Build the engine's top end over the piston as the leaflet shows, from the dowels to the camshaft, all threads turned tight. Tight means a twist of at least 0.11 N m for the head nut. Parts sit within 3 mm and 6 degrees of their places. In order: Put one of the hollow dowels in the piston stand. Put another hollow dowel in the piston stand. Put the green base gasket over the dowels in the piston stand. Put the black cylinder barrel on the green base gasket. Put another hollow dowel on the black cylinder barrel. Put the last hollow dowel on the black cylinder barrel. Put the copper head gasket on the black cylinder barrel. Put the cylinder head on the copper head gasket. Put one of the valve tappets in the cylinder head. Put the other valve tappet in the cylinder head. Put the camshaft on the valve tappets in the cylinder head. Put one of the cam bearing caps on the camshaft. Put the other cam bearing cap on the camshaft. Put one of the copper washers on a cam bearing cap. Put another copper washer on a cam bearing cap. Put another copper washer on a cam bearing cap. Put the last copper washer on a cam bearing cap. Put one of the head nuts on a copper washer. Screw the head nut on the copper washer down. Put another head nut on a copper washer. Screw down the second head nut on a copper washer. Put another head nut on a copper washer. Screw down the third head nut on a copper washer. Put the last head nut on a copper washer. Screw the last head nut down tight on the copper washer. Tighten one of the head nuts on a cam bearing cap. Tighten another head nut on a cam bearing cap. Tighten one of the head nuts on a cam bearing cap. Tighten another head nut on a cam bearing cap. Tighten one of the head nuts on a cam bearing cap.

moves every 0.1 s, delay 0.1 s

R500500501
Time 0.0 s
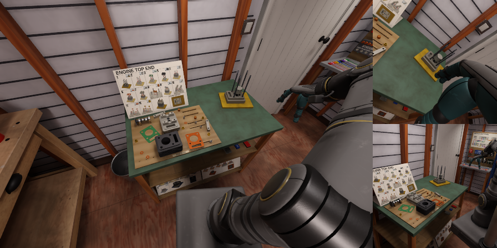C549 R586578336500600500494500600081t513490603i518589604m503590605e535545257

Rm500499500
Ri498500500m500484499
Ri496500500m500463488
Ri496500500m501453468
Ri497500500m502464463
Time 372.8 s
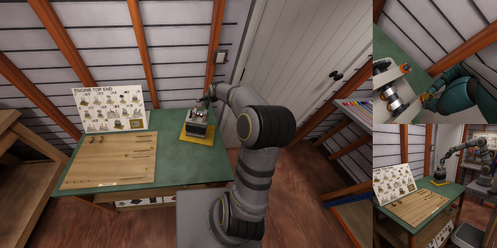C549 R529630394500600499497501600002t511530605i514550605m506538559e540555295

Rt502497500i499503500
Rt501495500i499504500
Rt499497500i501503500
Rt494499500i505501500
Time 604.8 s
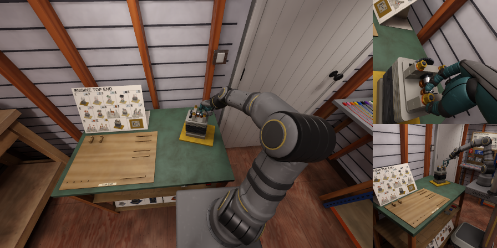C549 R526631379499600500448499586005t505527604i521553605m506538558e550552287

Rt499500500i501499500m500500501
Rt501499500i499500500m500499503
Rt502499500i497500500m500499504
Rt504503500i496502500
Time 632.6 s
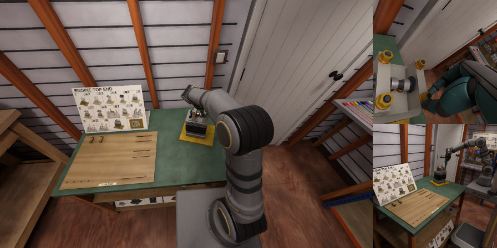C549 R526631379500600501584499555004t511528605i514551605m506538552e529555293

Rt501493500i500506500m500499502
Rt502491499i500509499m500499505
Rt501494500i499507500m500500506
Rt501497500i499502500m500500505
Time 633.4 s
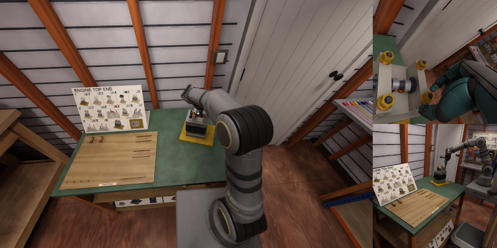C549 R526631379500600501584499554015t513520604i513559605m505537561e529555293

Rm500500501
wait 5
R501490500
R501481500499498500500
R499479503498489502500
R497484507496479504500
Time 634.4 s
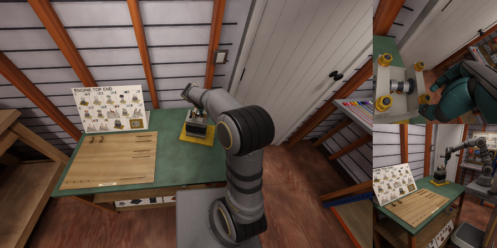C549 R526629379500600501584500555015t513520604i513559605m505536562e529554292

R495491512494469506500
R493494515492463507500
R493496517490460507500
R492497517490458506500
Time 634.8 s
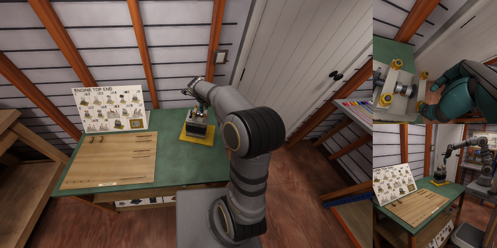C549 R524624382495600493562508578015t513520604i513559605m505536562e532553290

R491497517492457503500
R491498516495457501500
R490498516499457500500
R491498515503457501500
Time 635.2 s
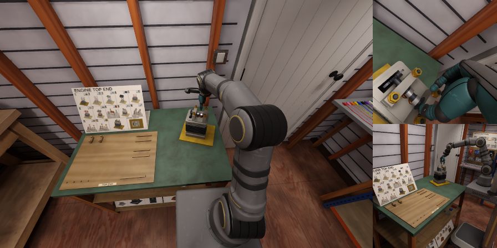C549 R521623387497598480516520597015t513520604i513559605m505536562e537555296

R491498514507457502500
R492499513510458503500
R492501513511459504500
R493502512511462505500
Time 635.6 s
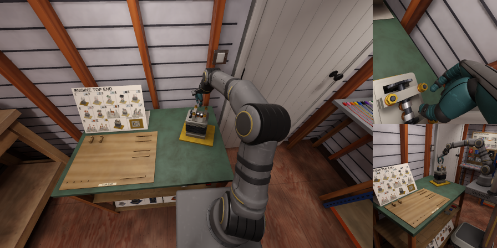C549 R518623393504599487466514593015t513520604i513559605m505536562e543558300

R494506511508467505500
R496509509506474504500
R498514505503484503500
R499517502
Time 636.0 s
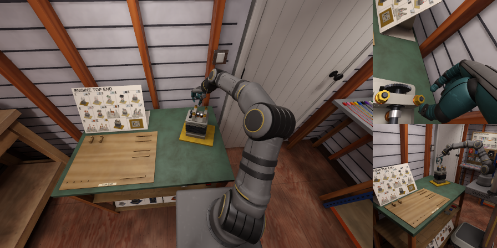C549 R515625397502600499431502572015t513520604i513559605m505536562e550564305

R500516500
R500514500
R501509500
hold
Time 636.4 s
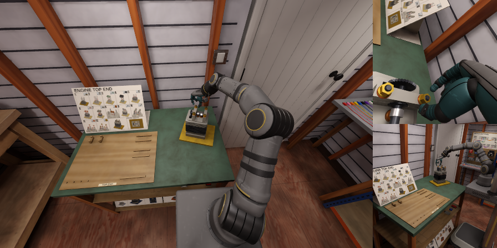C549 R515630398500600500426500567015t513520604i513559605m505536562e552566307

hold
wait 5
R499499499499499500500t500502500i500497500
Rt500504500i500495500
Ri500495500
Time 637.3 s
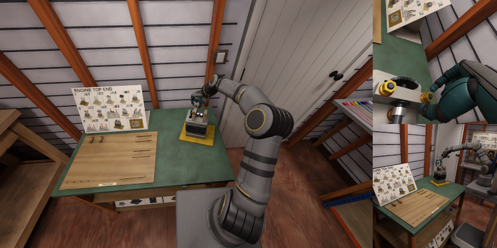C549 R515631397501600500426500567014t513520604i513558605m505536562e553566308

Rt500504500i500495500
R501500500i500495500
Rt500503500i500495500
Rt500503500i501495500
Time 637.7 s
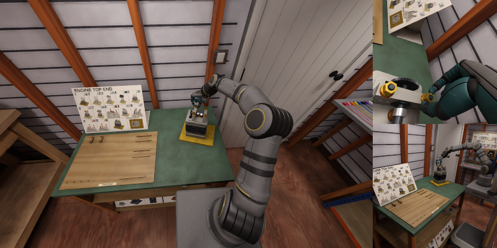C549 R515631397501600499426501567007t513525604i513552605m505537562e552567308

Rt500503501i500499500
Rt500504500
Rt500505498i501491497
Rt501516494i503480492m500500498
Rt503525488i506471485m500500497
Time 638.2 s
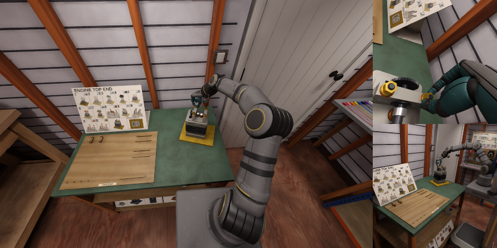C549 R515631397501600499426501567003t513528604i513550606m505537562e553567308

R500499500500501500500t503527487i506470484
R501499500500508500500t503527487m500500497
R501499500500515500500i506471484
R501500499500520500500m500500497
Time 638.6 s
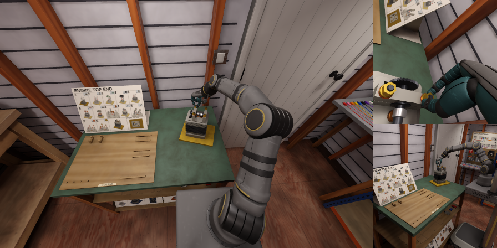C549 R515631397500600499429501570001t513529604i514548605m505537559e552566307

R501500499500522500500
R501500499500522500500
R501500500500522500500m500500498
R502500500500522500500
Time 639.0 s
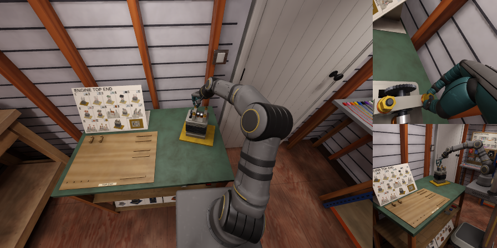C549 R515631397500600499450501586001t510529604i514548605m505537556e547562304

R502500500500522500500t508527487m500500498
R502500499500522499500
R502500499500522499500m500501498
R502500499500522500500t510527486
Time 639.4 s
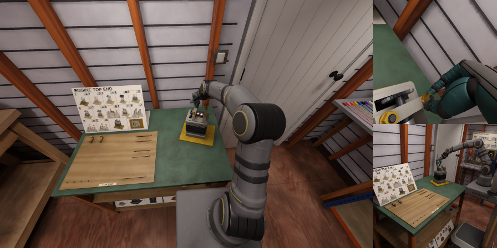C549 R516628395500600499473500596000t508529604i514547605m505537554e542556299

R503500499500522500500
R503500499500522500500
R502499499499521499500
R502499499500515499500t511527486
